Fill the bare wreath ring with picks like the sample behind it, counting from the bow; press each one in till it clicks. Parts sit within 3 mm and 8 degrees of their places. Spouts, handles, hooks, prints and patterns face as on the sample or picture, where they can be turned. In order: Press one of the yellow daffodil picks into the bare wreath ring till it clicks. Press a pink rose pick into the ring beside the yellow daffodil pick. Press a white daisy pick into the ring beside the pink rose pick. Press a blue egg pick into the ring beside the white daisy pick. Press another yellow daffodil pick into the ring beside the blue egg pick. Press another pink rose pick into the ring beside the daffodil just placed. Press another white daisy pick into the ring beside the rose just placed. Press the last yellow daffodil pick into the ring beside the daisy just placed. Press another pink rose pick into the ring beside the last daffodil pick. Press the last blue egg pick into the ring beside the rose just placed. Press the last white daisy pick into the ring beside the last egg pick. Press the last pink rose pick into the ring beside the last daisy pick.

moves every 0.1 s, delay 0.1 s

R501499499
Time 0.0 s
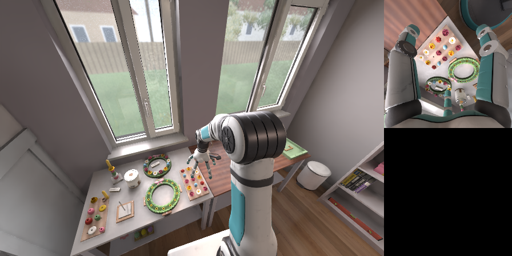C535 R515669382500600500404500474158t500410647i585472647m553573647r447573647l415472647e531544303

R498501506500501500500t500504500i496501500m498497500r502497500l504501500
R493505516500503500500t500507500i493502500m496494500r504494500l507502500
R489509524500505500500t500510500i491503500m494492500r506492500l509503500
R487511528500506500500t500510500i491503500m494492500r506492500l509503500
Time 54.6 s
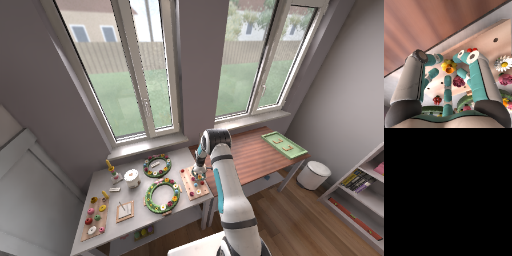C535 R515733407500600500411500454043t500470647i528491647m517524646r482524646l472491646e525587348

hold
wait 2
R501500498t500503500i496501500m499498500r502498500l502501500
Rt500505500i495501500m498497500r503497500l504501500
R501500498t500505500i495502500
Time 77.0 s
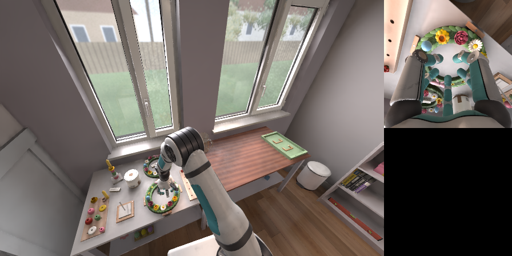C535 R464717370500600500400500497043t500470646i528491646m517524646r483523646l472491646e498569324

R554499507500491500500
R554499507500491500500
R554500507500491499500
R554500507500491499500
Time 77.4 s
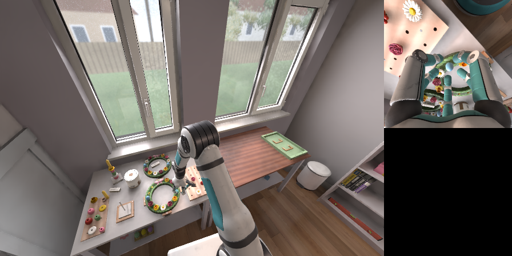C535 R487717373499600500401499483043t500470646i528491646m517524646r483523646l472491646e510566328

R554501507501491500500
R552505506501491500500
R542514504500492499500
R530524504500493499500
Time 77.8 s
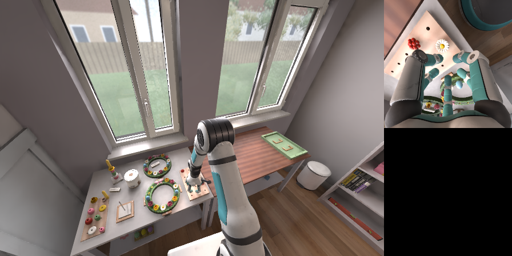C535 R508720376499600500404499471043t500470646i528491646m517524646r483523646l472491646e521566332

R516528502
R505526500
R500520499
R500513499
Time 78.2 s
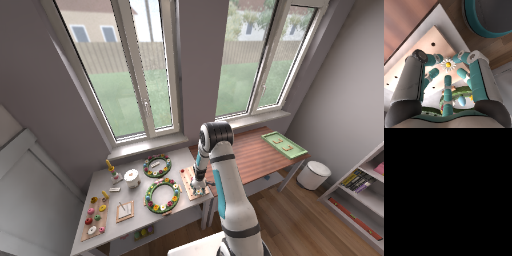C535 R513731377500600500405500467043t500470646i528491646m517524646r483523646l472491646e522574339

R501506499
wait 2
Rt500501500i499500500m499499500r501499500l501500500
R501500499t500504500i496501500m497496500r503496500l504501500
hold
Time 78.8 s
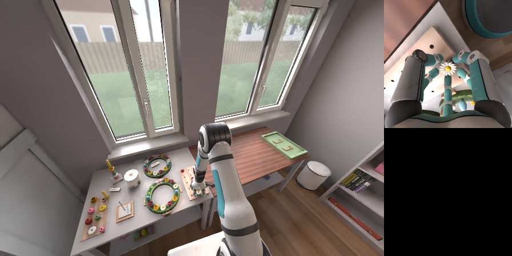C535 R513733377500600500405500467041t500471646i528491646m517523647r483523646l473491646e521576340

Rt500504500i496501500m497496500r503496500l504502500
Rt500504500i496501500m497496500r503496500l504502500
R500498499t500499500i496501500m500499500r503496500l504501500
R500492499t500501499i499501499m499498499r501498499l501500499
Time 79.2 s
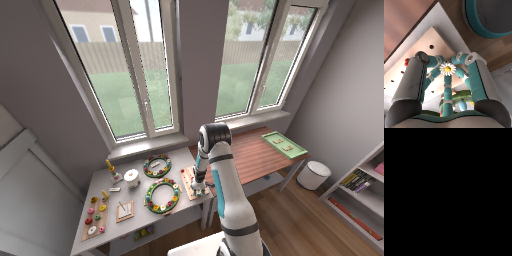C535 R513733377500600500405500467033t500475647i524492647m514520647r486519647l477493647e521575340

R501485499t500510495i487504493m491488492r508489492l512504493
R500475499t500519491i476508486m484479485r515480485l523508486
R496468500t500523487i470510479m481474479r519475479l530510480
R480470499500499500500i470510480r518476480l529509481
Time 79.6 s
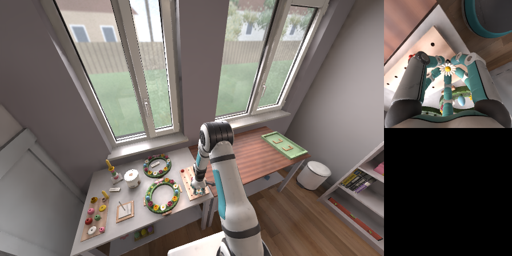C535 R512725376500600500405500467030t500476646i522493646m514519646r487518646l479493645e522568334

R463477499500498500500
R451486500500498500500i471509481
R447495499
R446499499499498501500
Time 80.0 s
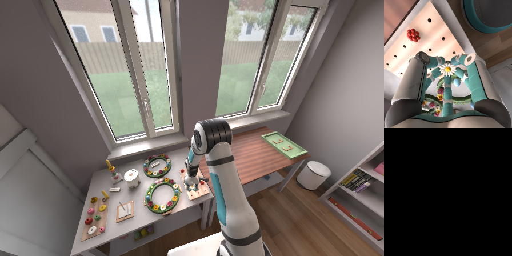C535 R495717376500600500406501465029t500476646i522493646m514518646r487517646l479493645e512566329

R445499499500498501500
R445499499500498501500
R446499499
R446499500500499501500
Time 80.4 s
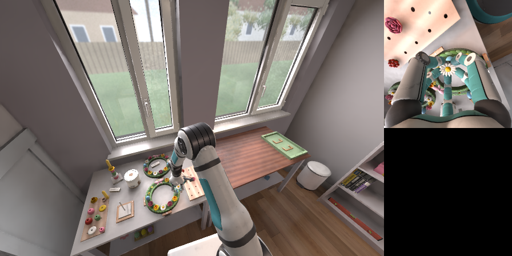C535 R470717376500600500407500463029t500476646i522493646m514518646r487517646l479493645e500571327

R446499499500498500500
R446499499500498500500
R446499499500498501500
R446500499
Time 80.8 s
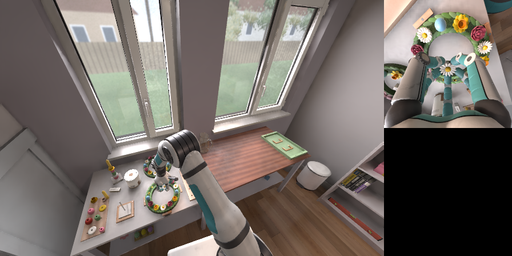C535 R446717376501600500408501460029t500476646i522493646m514518646r487517646l479493645e488578325

R447501499501498501500
R455505499
R465510499500499501500
R480514500500499501500
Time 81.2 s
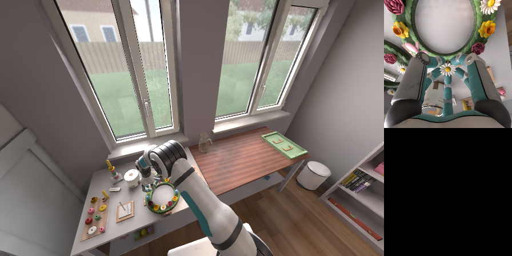C535 R425719376501600500409501458029t500477646i522493646m514518646r487517646l479493645e479589324

R493514500
R500508500
R502502499
hold
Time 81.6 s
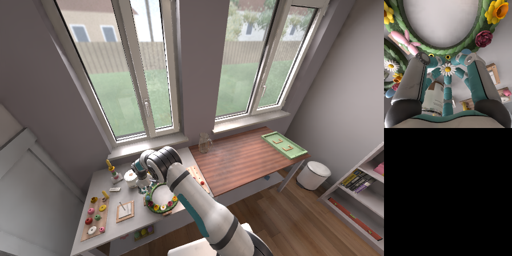C535 R421724376500600500409500458029t500477646i522493646m514518646r487517646l479493645e477593324

hold
R501506499
R501513499r519476481l528508482
R501514499
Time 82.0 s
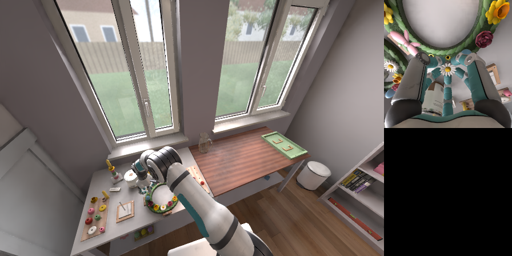C535 R421726376500600500409500458029t500477646i522493646m514518646r487517646l479493645e477595325

R501511500
R502511500
R502513499
R501516499m480475481
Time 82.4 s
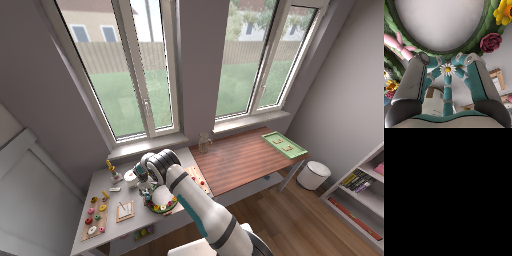C535 R421732376500600500409500458029t500476646i522493646m514518646r487518646l479493645e476599326

R501517499m481475480r518475480l528509481
R501517499
R501517499
hold
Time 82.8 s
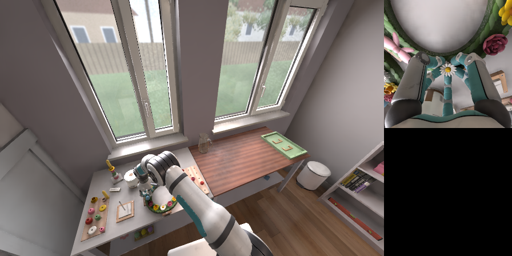C535 R419734377500600501409500458029t500476645i522493645m514518645r487517645l479493645e474601328

hold
R502510499t500511495i484505492m490486492r510487492l515505492
R502504499t500501500i499500500m500499500r500499500l501500500
R502502499t500499500i500500501m500501500r500501500l500501500
R502500499i500501500l500500499
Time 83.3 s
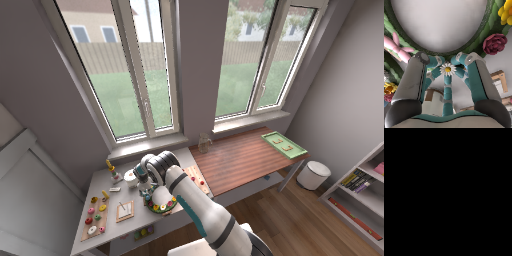C535 R420733376500600500409500458032t500475646i524492646m515519646r487518646l478493645e475600327

Rt500500499i500500499m500500499r500500499l500500499
R502499499t500499499i500500499m500500499r500500499l500500499
R501498499t500497500i502499500m501502500r499502500l498499500
R501496499i502499500r499502500l498499500
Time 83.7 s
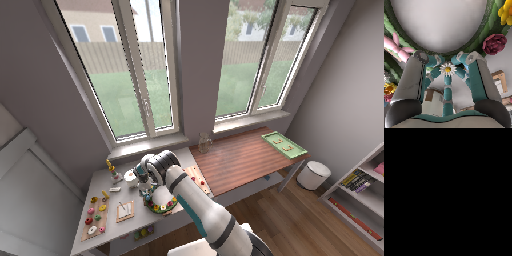C535 R421733376500600500409500458035t500473645i525492646m515520645r486519645l477493645e476599326

R501490499t500499500
R502483500i501500500m501502500r498502500l498499500
R504474500t500499501i502500501m501502501r498503501l497499501
R508468502500501500500m501502501r498503501l497499501
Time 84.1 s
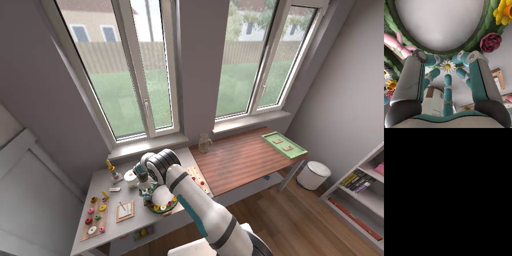C535 R421728376500600500409500458039t500472645i526491646m516522646r484521645l475491645e477594325

R523471506500504500500i502499501m501502501r498502501
R538478511500506500500t500499500l498500501
R547487515500507500500t500499500
R550495515499507500500
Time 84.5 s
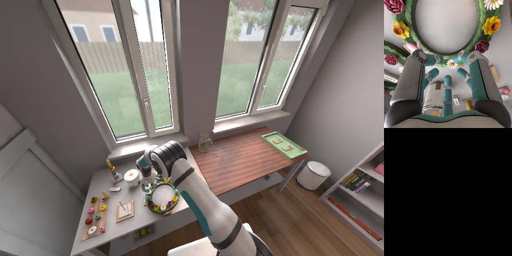C535 R433717380500600500407500464043t500470646i528491647m517524647r482524646l472491646e486583326

R551499515500507500500r500501500
R551499515500507499500
R550499515500506499500
R550499515500506500500
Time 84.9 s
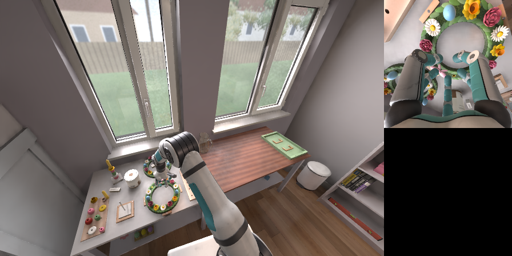C535 R455717386500600500403500474044t500470646i528491647m517524647r482524646l471491646e496578331

R551499515500507500500
R551499515500507500500
R550499515500507499500
R550499515500507499500
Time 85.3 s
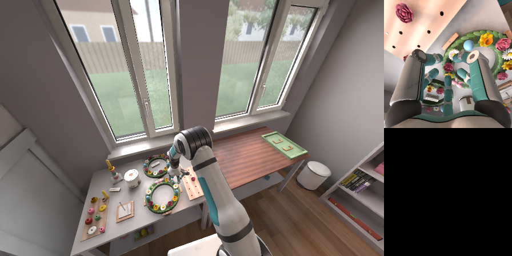C535 R477717393499600500401499484044t500470646i528491647m517524647r482525646l471491646e507576335

R550501515501507500500
R549505514501507500500
R539514512500506499500
R528523509500505499500
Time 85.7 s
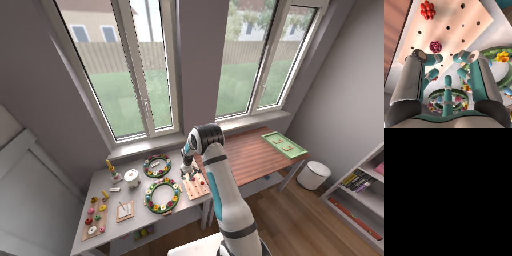C535 R497719400500600500400500495044t500470646i528490647m517524647r482525646l471491646e517577340

R515527503500503500500
R505524500
R500518499
R500512499
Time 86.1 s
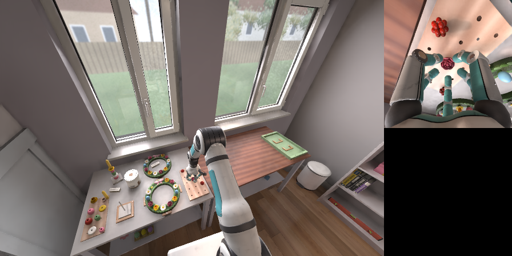C535 R503730401500600500400500498044t500470646i528490647m517524647r482525646l471491646e518584345

R500506500
R501501500
hold
hold
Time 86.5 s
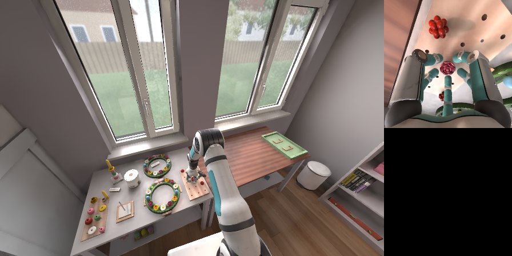C535 R503732402500600500400500498044t500470646i528490647m517524647r482525646l471491646e518586345

R500500500t500501500i498501500m499498500r501499500l501500500
R500501500t500504500i495502500m497496500r502496500l505501500
Rm497496500
Rt500504500i495502500m497496500r503496500l505501500
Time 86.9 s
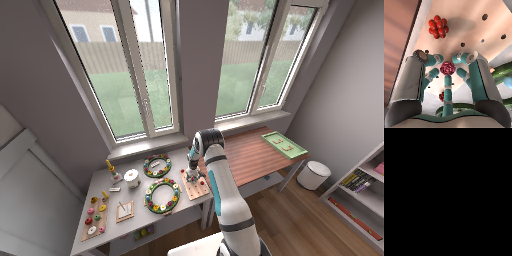C535 R503733402500600500400500498038t500473646i525492647m515521647r484522646l475492647e518586345

Rt500504500i495502500m497496500r503496500l505502500
R501498499t500504500i495502500m497496500r503496500l505502500
R501492499t500504500i499500500m497495500r503496500l502501500
R501484499t500501500i497500499m499498499r501499500l502501499
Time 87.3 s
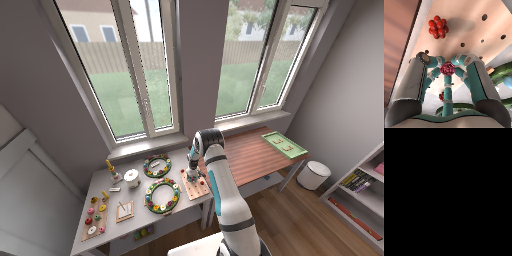C535 R503732401500600500400500498030t500476647i522493648m513518648r486519647l477493647e518585345

R500474500t500508495i485504492m492488492r508489493l514504492
R496467499t500517490i474508484m485479484r514480485l525508484
R480470495500499500500t500523486i468511477m481474478r518475479l532510478
R463477492t500522487
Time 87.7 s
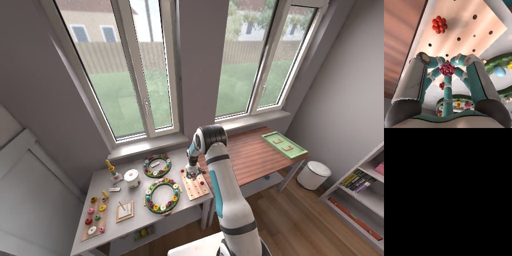C535 R498719401500600500400500498026t500478645i521494646m512516646r488517645l479493646e517577340

R452487491500499500500t500521488i469509479r517476481l530510480
R447495490500499500500
R446498489500499500500
R446499489500498500500
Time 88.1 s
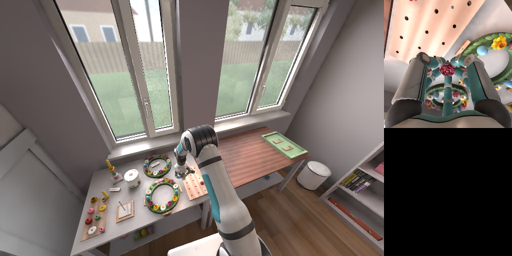C535 R476716397500600500400500496026t500478645i520494646m512516646r488517645l480493646e506577335

R446499489
R446499489500499501500
R447499489500499501500
R447499490500499501500
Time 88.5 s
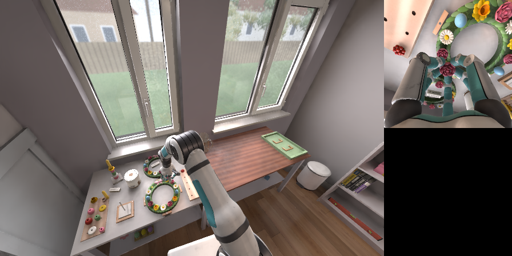C535 R452716392501600500400501494026t500478645i520494646m512516646r488517645l480493646e494582332

R447500489500498501500
R448501489
R455505491500499501500
R465510493500499501500
